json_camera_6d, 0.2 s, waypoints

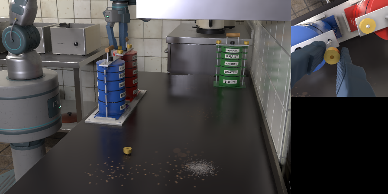R -99 -205 1382, 1 95 32, 78 -20 59, 24. Base. Camera 505, 0 -95 -32
{"arm": {"position": [-0.099, -0.205, 1.382], "rotation": [-0.621, -0.243, 0.745, 0.783, -0.205, 0.587], "gripper": 0.024}, "base": [0.000, 0.000, 0.000]}

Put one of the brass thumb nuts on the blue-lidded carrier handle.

{"arm": {"position": [-0.110, -0.203, 1.384], "rotation": [-0.615, -0.246, 0.749, 0.788, -0.201, 0.582], "gripper": 0.000}, "base": [0.000, 0.000, 0.000]}
